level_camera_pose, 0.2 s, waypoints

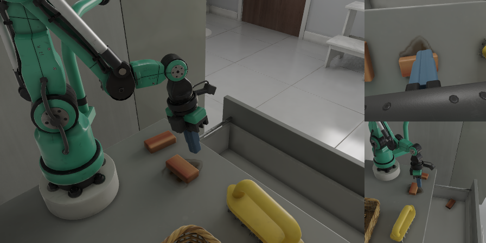R 12 416 474, 19 98 -5, 73 -18 -66, 0. Camera 473, -2 60 80, 100 3 0
R503604368519598495573482434000

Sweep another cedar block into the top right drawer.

R495606366513598488573482434000
